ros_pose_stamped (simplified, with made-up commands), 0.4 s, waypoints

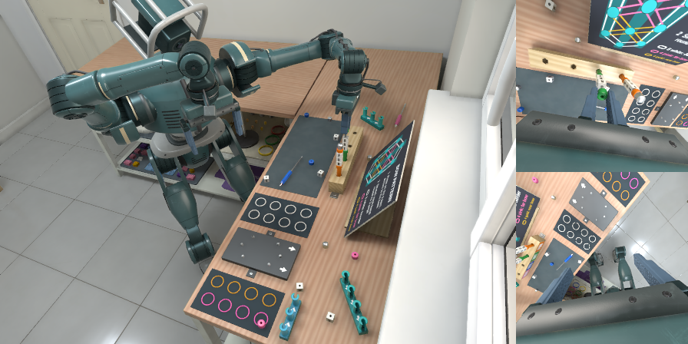R 416 -17 1100, 0 0 -100, 0 -100 0, 110. L 405 384 937, 5 -10 -99, 62 -78 11, 17. Base. Camera 1105 -186 1638, -68 25 -69, 46 88 -13
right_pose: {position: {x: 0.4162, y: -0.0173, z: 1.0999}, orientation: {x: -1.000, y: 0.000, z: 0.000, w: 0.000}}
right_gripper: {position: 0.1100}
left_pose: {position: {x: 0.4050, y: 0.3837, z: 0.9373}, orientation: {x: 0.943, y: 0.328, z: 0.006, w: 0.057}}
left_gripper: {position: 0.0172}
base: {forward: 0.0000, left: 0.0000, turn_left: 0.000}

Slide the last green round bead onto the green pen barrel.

right_pose: {position: {x: 0.4161, y: -0.0173, z: 1.1000}, orientation: {x: -1.000, y: 0.000, z: 0.000, w: 0.000}}
left_pose: {position: {x: 0.4036, y: 0.3836, z: 0.9309}, orientation: {x: 0.943, y: 0.329, z: -0.006, w: 0.053}}
left_gripper: {position: 0.0002}
base: {forward: 0.0000, left: -0.0001, turn_left: 0.000}
